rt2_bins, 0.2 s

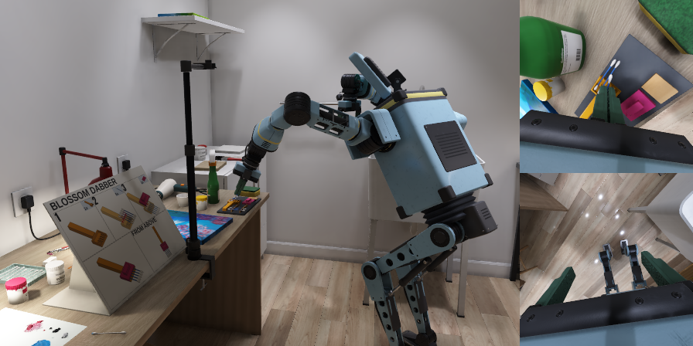R 363 43 298, 0 0 -100, 0 -100 0, 110. L 490 601 50, 23 35 -91, -51 -75 -42, 1. Base. Camera -957 1633 556, 76 -61 -23, -62 -78 -1

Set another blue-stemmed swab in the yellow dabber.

0 128 128 128 128 128 128 0 136 123 123 128 128 81 255 128 128 128
